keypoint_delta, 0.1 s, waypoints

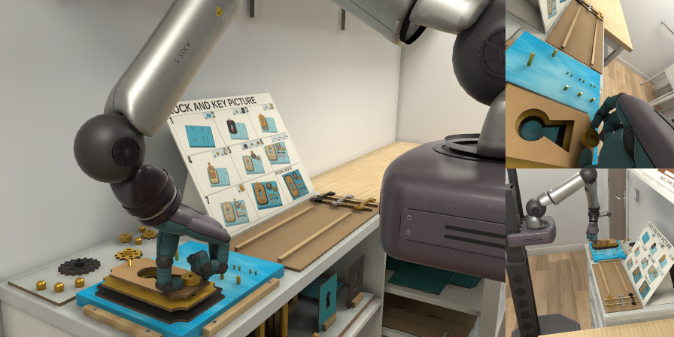R -81 301 608, 0 100 -1, 75 0 66, 18, tips 17 24 107, 17 70 108, 6 43 74, -10 41 66, -21 40 59. Base. Camera 346, 0 22 98, 100 0 0

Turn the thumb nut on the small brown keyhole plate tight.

R498498503542500487458500517t500499500i500501500m500500500r500500499l500500501 B500500500
